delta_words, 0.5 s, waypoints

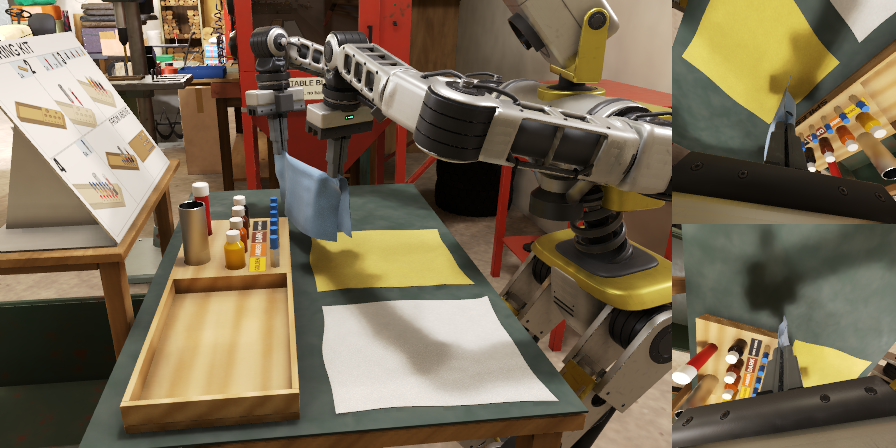R -119 277 1110, 6 100 -7, 81 0 59, 2. L -4 276 943, -10 98 14, -81 0 -59, 2. Base. Camera 453, 0 37 93, 100 1 0

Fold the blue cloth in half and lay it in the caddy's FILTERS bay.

R right 0 tipaway 0 close 2 L right 0 tipaway 0 open 2 B500500500
